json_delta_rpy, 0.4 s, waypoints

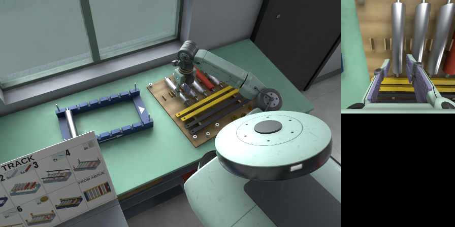R 647 -201 60, 0 0 -100, -5 -100 0, 39. Base. Camera 34 403 1083, 44 -39 -81, -60 -79 5

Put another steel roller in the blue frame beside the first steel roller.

{"arm": {"position": {"x": -0.4, "y": -0.4, "z": -21.7}}, "base": {"forward": -0.3, "left": -0.2, "turn_left": 0.0}}
